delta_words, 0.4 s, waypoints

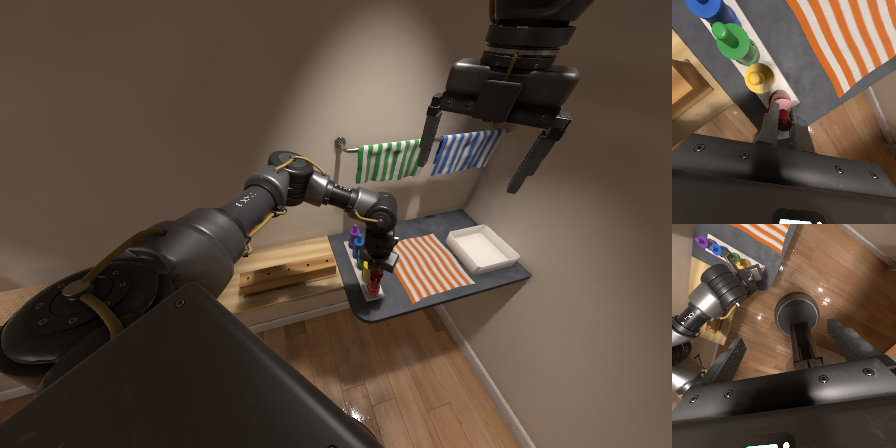R 183 161 281, 0 100 0, 82 0 -57, 110. L 142 632 442, 13 97 21, 85 -1 -52, 15. Base. Head 35 44. Camera 779, 0 69 72, 100 0 0

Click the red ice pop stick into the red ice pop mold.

R right 0 L down 16 tipaway 0 close 15
